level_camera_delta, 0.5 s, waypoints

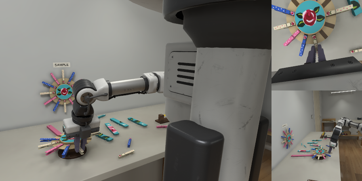R -193 337 617, -18 95 24, 82 0 57, 9. Base. Camera 398, 0 20 98, 100 -2 0

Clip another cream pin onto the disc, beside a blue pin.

R500500500500500500511 B500500500
